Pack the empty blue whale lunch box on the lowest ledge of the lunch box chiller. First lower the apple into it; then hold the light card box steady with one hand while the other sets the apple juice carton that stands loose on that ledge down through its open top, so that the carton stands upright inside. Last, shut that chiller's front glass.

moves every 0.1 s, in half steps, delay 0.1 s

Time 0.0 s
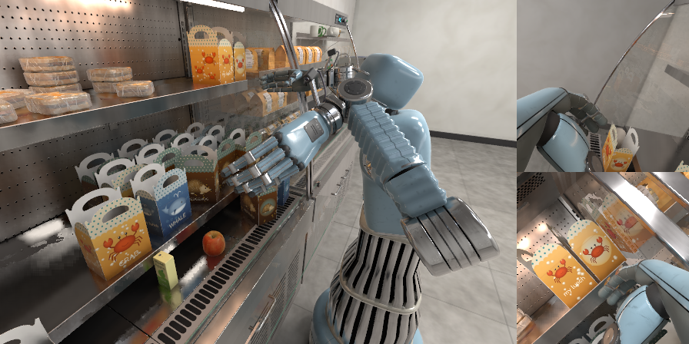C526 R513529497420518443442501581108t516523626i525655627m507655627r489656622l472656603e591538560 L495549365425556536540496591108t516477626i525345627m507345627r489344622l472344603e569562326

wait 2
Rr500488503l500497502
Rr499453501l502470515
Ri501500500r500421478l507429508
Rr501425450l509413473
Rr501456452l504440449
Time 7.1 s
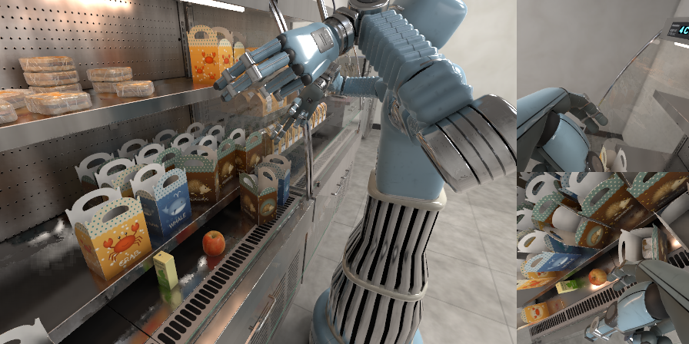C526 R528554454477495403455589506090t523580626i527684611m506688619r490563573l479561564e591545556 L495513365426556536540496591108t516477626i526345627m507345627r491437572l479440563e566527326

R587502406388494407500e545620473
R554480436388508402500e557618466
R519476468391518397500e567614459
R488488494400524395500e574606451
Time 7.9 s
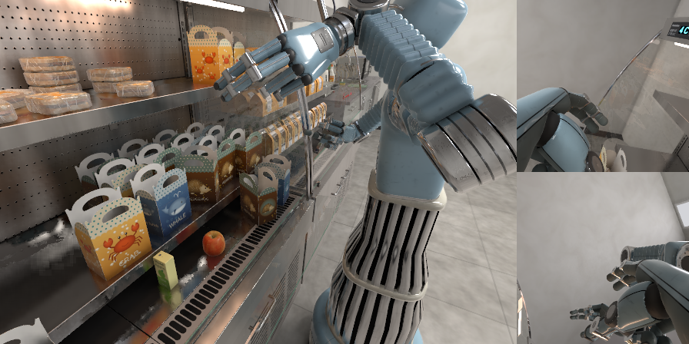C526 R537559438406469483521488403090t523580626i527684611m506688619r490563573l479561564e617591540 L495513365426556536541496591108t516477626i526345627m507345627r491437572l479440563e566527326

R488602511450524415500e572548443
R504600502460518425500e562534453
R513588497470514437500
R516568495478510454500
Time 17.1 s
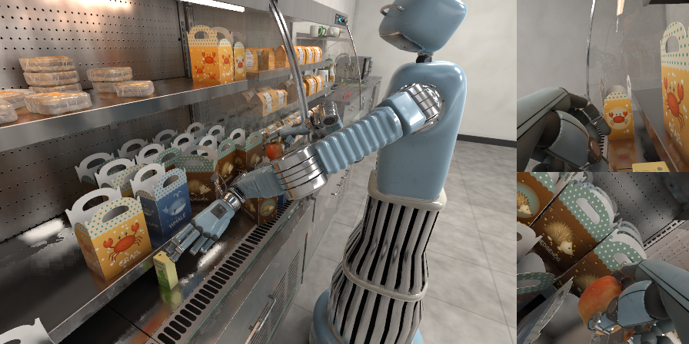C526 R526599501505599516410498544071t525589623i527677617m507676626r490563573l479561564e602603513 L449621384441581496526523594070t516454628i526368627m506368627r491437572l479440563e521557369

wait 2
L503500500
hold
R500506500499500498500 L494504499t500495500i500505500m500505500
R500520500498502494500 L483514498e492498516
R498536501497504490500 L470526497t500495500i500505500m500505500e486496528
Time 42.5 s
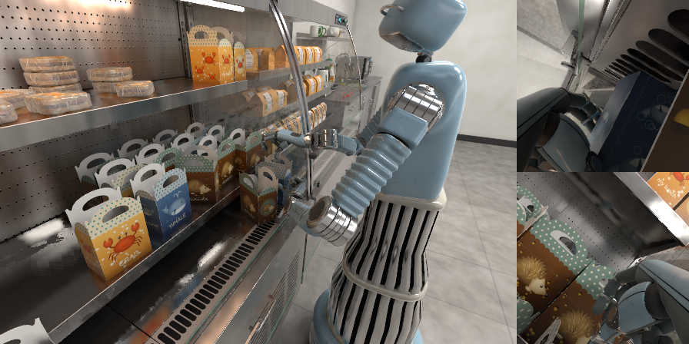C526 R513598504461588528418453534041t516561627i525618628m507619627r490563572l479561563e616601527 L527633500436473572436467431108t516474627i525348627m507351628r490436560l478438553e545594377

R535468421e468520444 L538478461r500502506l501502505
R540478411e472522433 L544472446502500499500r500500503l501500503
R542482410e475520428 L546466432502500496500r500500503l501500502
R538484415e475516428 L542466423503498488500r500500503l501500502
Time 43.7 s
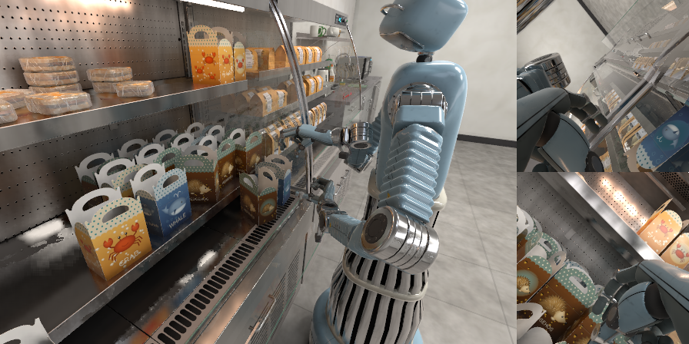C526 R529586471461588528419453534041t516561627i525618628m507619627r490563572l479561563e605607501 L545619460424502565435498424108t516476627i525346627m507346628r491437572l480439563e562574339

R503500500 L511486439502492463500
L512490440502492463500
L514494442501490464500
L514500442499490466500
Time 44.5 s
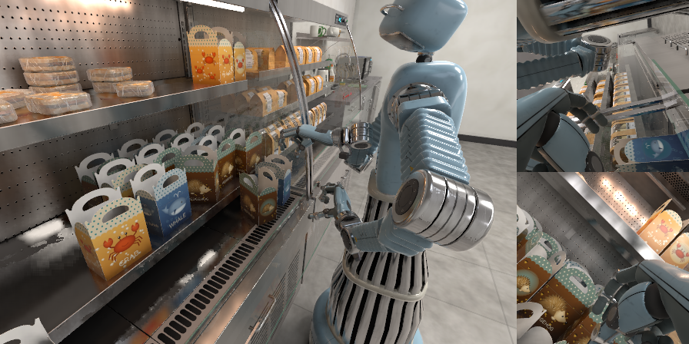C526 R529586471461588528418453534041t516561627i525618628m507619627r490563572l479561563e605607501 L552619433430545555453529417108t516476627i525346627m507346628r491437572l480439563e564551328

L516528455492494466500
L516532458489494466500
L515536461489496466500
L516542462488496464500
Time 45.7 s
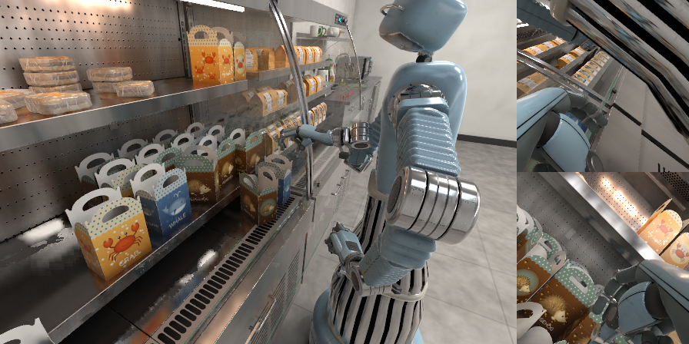C526 R529586471461588528418453534041t516561627i525618628m507619627r490563572l479561563e605607501 L564651407484593533489531406108t516476627i525346627m507346628r491437572l480439563e561552330

L496588495501500482500
L491584502502500486500
L483576508503500488500
L468552517501500492500
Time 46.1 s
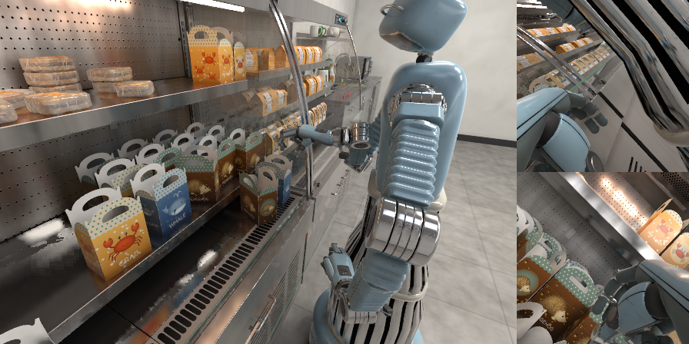C526 R529586471461588528418453534041t516561627i525618628m507619627r490563572l479561563e605607501 L564670406498594534494534406108t516476627i525346627m507346628r491437572l480439563e559570338

L453526524
L445508530
L445502530
L454500525
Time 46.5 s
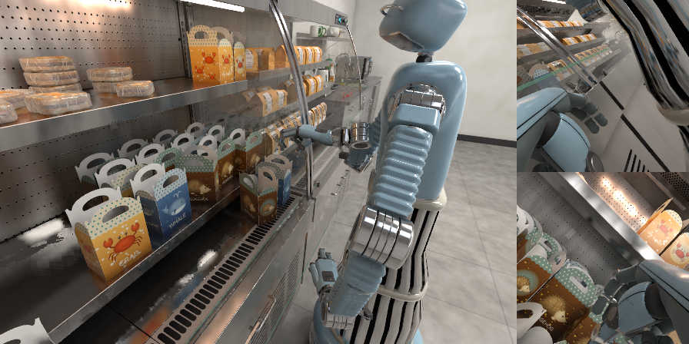C526 R529586471461588528419453534041t516561627i525618628m507619627r490563572l479561563e605607501 L555678411502593535495536407108t516476627i525346627m507346628r491437572l480439563e555578345

L465498519500500500500
L480498510
hold
hold
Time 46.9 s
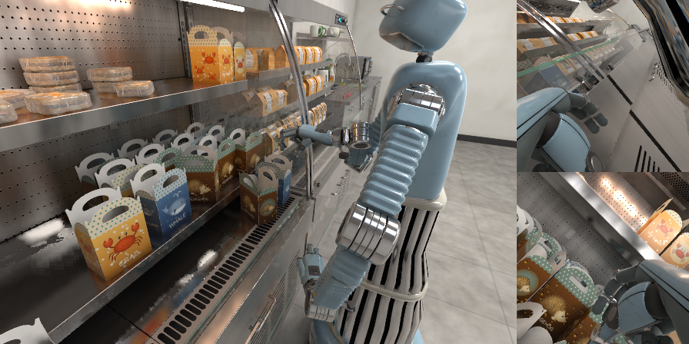C526 R529586471461588528418453534041t516561627i525618628m507619627r490563572l479561563e605607501 L547678415503594535495535407108t516476627i525346627m507346628r491437572l480439563e551579348

Rt500493500i500506500m500506500 L495486504
Rt500481500i500518500m500518500 L489472506497498500500
Rt500475499i500522499m500524500 L486458501488494501500
Ri500519500 L485450497481490502500e485426464
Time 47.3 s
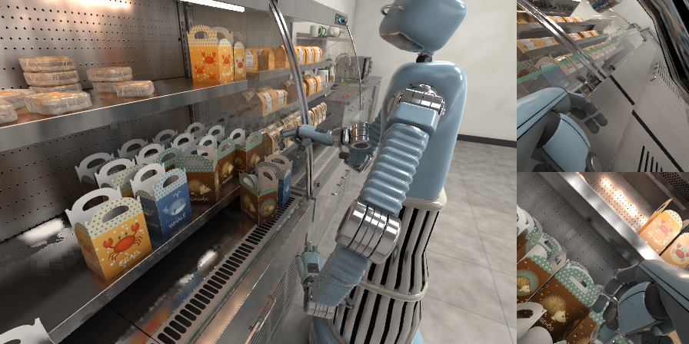C526 R529586471461588528418453534055t516554628i525625628m507625628r490563572l479561563e605607501 L546675416502594534495534406108t516476627i525346627m507346628r491437572l480439563e551576347

L480442497477488500500e483416465
Ri500504500 L470426503476488501500e488408464
L464422505473488501500
L458424507470490503500
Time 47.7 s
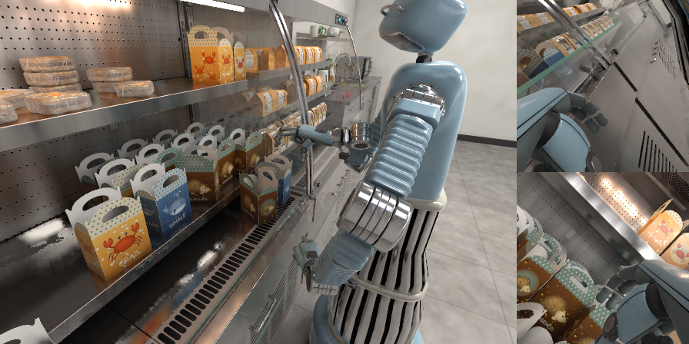C526 R529586470461588528418453534092t516535627i525644628m507643627r490563572l479561563e604607500 L543666414502599517504517402108t516476627i525346627m507346628r491437572l480439563e548561340

L453426511470492503500
R501500502 L448432514470492503500
L446440518468492501500
L445448520466494498500
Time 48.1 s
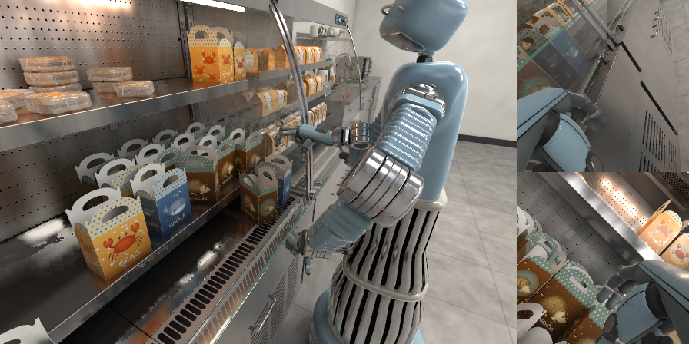C526 R529586470461588528419453534092t516535627i525644628m507643627r490563572l479561563e604607500 L535655413503600494512494401108t516476627i525346627m507346628r491437572l480439563e545546337

L449460519468496497500
L455470517470498497500
L467480513476500495500
L474484509481500495500
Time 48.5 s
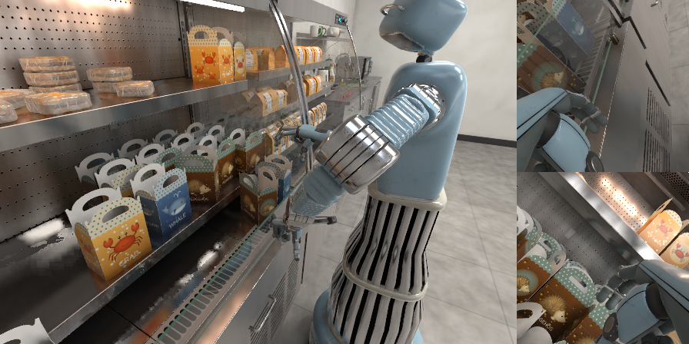C526 R529586471461588528419453534092t516535627i525644628m507643627r490563572l479561563e605607501 L525647414505596472517471406108t516476627i525346627m507346628r491437572l480439563e536536343

R500500500 L485490507488500497500
Lm500499499
hold
Lm499499499l501500500
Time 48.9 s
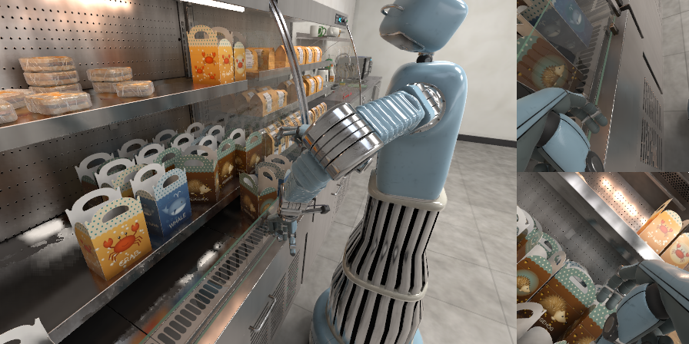C526 R529586471461588528419453534092t516535627i525644628m507643627r490563572l479561563e605607501 L523645414506593464516463408108t516476627i525346627m507346628r491437572l480439563e533533346

L492498506
hold
R498500501
hold
R498500501
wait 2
L500502493504498499500
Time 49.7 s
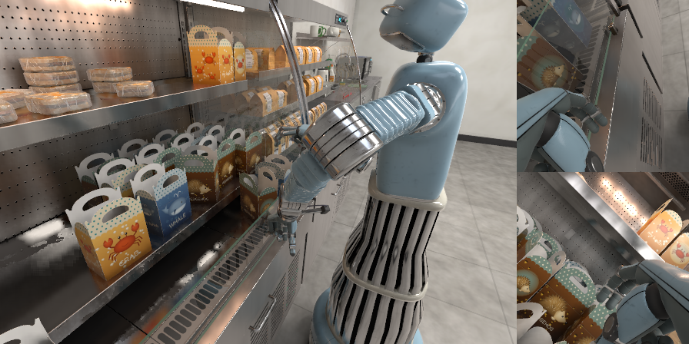C526 R529586471461588528419453534092t516535627i525644628m507643627r490563572l479561563e605607501 L523645414506593463516463408108t516476627i525346627m507346627r491437572l480439563e533533346

L509508478510500500500
R500500500 L522516456514502499500
L533520437518502501500
R500500500 L539522430522504503500
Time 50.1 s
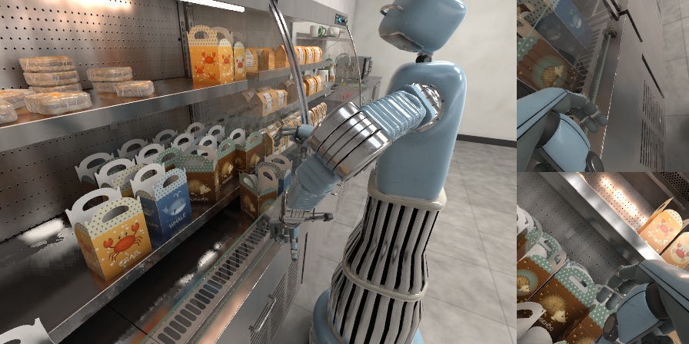C526 R529586471461588528419453534092t516535627i525644628m507643627r490563572l479561563e605607501 L525646410505595470515469406108t516476627i525346627m506345627r491437572l480439563e536532344

L540524424522504503500
R500500500 L539524425522504503500
L537522434520504503500
L530518450517504502500
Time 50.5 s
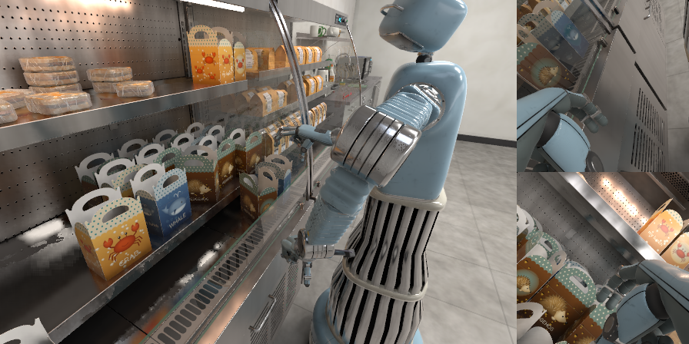C526 R528586471461588528418453534092t516535627i525644628m507643627r490563572l479561563e605607501 L533651394502599487513487402108t516476627i525346627m506345627r491437572l480439563e542532338

L519512465511502502500
L509506483
L504502495500500500500
hold
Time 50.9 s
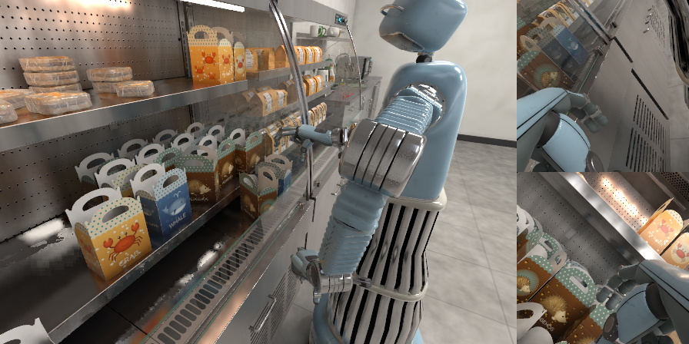C526 R528586471461588528418453534092t516535627i525644628m507643627r490563572l479561563e605607501 L538654386500600496511496401108t516476627i525346627m506345627r491437572l480439563e544535337

hold
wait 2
L498498501
hold
hold
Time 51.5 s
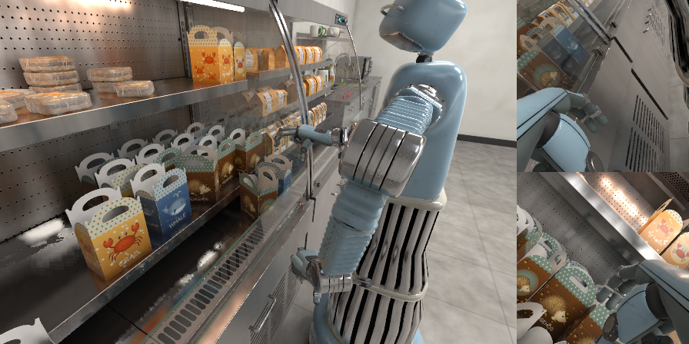C526 R529586471461588528418453534092t516535627i525644628m507643627r490563572l479561563e605607501 L538654386501600496511496401108t516476627i525346627m506345627r491437572l480439563e544535337

hold
hold
hold
hold
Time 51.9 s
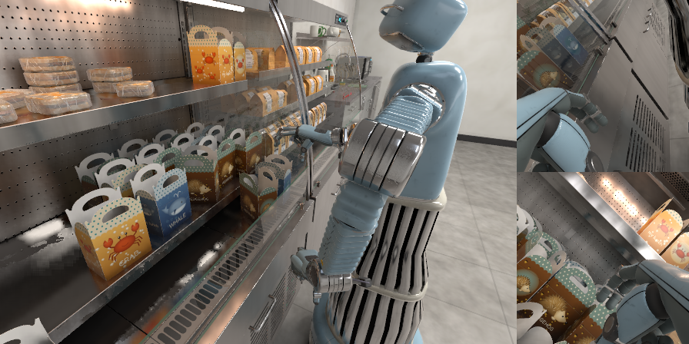C526 R529586471461588528418453534092t516535627i525644628m507643627r490563572l479561563e605607501 L538654386501600496511496401108t516476627i525346627m506345627r491437572l480439563e544535337

hold
hold
hold
hold
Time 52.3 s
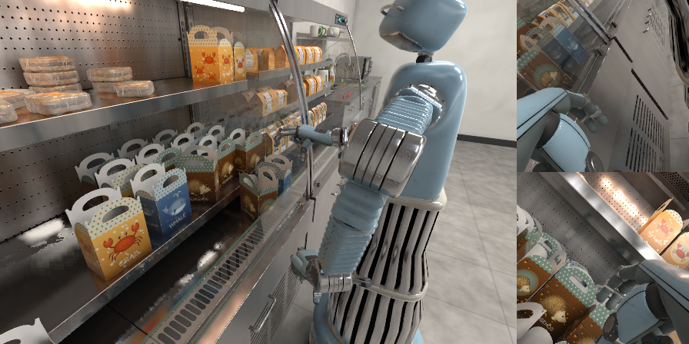C526 R529586471461588528418453534092t516535627i525644628m507643627r490563572l479561563e605607501 L538654386501600496511496401108t516476627i525346627m506345627r491437572l480439563e544535337

done
